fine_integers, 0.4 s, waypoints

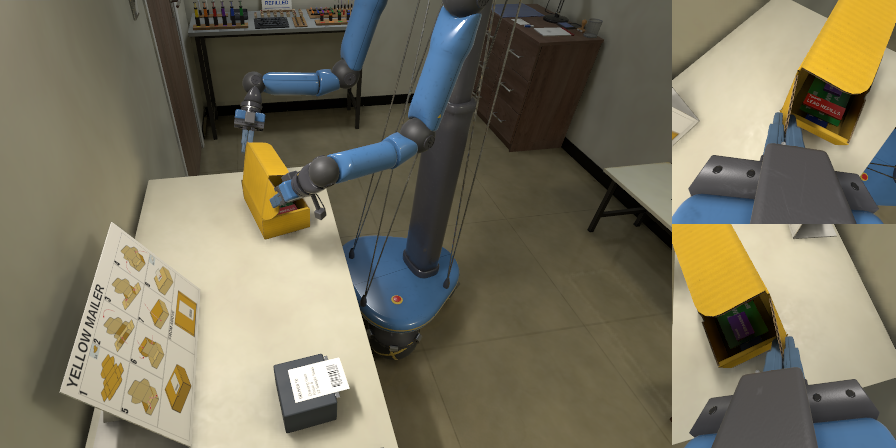R 579 -119 163, 36 60 -71, 93 -31 22, 6. L 572 182 163, 40 -59 -71, -91 -36 -21, 6. Base. Camera 828 1151 929, -31 -69 -65, -92 40 2
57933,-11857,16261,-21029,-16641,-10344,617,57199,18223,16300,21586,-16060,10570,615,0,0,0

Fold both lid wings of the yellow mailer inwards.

56156,-10594,15733,-24426,-11704,-11944,13,55466,16823,15697,24993,-10669,12229,17,-6,7,-2
